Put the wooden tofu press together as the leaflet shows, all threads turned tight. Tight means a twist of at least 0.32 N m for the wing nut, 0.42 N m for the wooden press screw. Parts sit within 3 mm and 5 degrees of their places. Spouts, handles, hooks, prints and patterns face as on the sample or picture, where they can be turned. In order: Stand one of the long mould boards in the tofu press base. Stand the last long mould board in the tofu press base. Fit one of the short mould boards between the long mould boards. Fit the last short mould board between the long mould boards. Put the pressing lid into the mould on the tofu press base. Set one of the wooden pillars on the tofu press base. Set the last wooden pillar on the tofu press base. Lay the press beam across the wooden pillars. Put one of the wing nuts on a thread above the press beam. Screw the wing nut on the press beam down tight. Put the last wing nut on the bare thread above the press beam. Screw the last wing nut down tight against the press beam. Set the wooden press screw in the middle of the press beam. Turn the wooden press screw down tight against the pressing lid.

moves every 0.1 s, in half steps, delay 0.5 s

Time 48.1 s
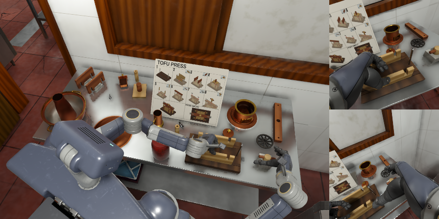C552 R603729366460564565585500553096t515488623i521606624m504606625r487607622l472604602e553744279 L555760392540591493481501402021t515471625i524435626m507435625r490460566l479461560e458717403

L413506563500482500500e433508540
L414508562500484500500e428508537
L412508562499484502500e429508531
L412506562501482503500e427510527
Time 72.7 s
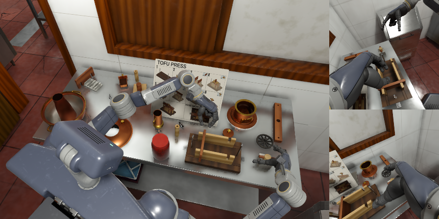C552 R601729369459564565584500554096t515488623i523606624m506606625r490540566l478539560e552744280 L542729408495592461401501515021t515471625i523435626m506435625r490460566l478461559e448704413

B499557537
B498561541
B497564543
B497567545
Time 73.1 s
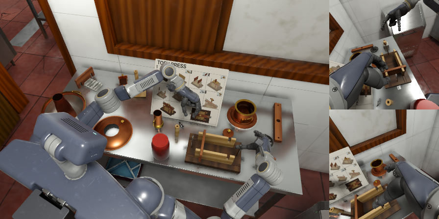C552 R583729388455564562580500559096t515488623i523606624m506606625r490540566l478539560e542744294 L521729424498592461400501508021t515471625i523435626m506435625r490460566l478461559e430704421

B498569546
B498570547
B497570547
B497569546
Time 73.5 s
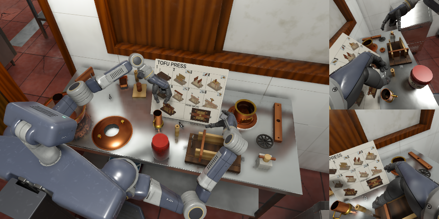C552 R551729417447564556573500568096t515488623i523606624m506606625r490540566l478539560e522744318 L485729445502592461400501497021t515471625i523435626m506435625r490460566l478461559e396704431

B498567544
B498564543
B498560540
B498556537
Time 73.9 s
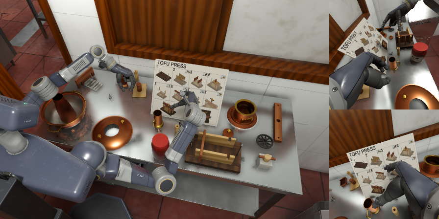C552 R507729446440564548562500578096t515488623i523606624m506606625r490540566l478539560e493744344 L439729465508592462402501482021t515471625i523435626m506435625r490460566l478461559e353704438

B499550533
B499544529
B499537525
B500529520
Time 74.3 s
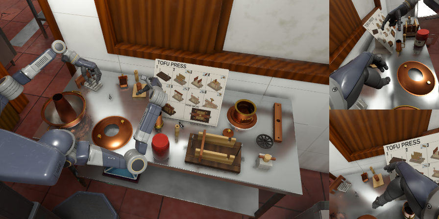C552 R462728468434564539551500586096t515488623i523606624m506606625r490540566l478539560e462744365 L392729477513592463405501469021t515471625i523435626m506435625r490460566l478461559e310704439

B500521515
B500514509
hold
hold
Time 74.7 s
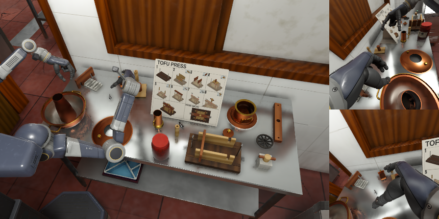C552 R428728480431564533543500590096t515488623i523606624m506606625r490540566l478539560e437744378 L357729482517592465408502460021t515471625i523435626m506435625r490460566l478461559e278704436

R504500498
hold
hold
hold
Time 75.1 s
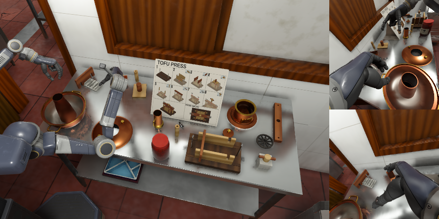C552 R414728484430564530539500592096t515488623i523606624m506606625r490540566l478539560e425744384 L343729483518592465410502457021t515471625i523435626m506435625r490460566l478461559e263704434

hold
hold
hold
R490504506501494494500t500503501i500494501m500497500 L497498489
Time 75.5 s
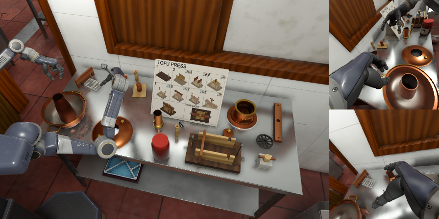C552 R416729484429564530539500592096t515488623i523606624m506606625r490540566l478539560e424744384 L345729483518592465410501457021t515471625i523435626m506435625r490460566l478461559e263704434

R478508515505488487500t500511501i500485501m500488500 L491498479
R468512523507486483500t500512501i501486501m500488500 L487500467
R465514526506484481500t500512500i501489500m500488500 L487500458
R462516531507480476500t500511500i500489500m500488500 L486498451
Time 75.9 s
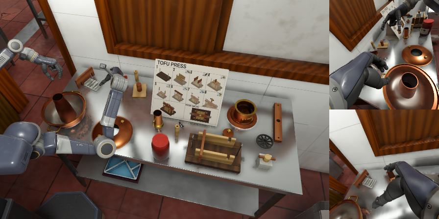C552 R415729484430564530539500592096t515488623i523606624m506606625r490540566l478539560e424744384 L344729483518592465410501457021t515471625i523435626m506435625r490460566l478461559e263704434

R460518535508476474500t500513500i500489500m500488500 L487498446
R458522534509476475500t500513500i500489500m500488500 L487498449
R458522534510476474500t500511500i500488500m500488500 L487498454e465502496
R457522535509476473500t500510500i500487500m501488500 L489498462e472500496
